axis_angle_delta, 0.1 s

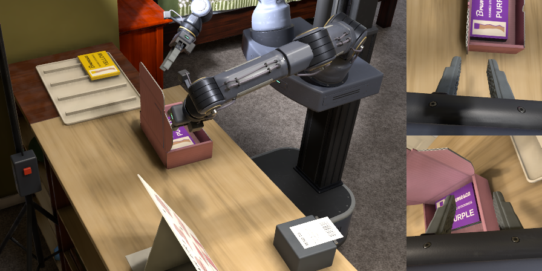R 496 -125 891, 73 27 -63, -19 -80 -57, 49. L 626 242 939, -6 -60 -80, -100 9 0, 34. Base. Camera 1226 1353 1870, -41 -68 -61, -87 49 4

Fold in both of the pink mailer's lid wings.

right position: 0.3 -2.1 1.2; rotation: -0.61 -0.40 0.68 15.4; gripper: 4.6
left position: 0.0 0.0 0.0
base: 0.0 0.0 0.0
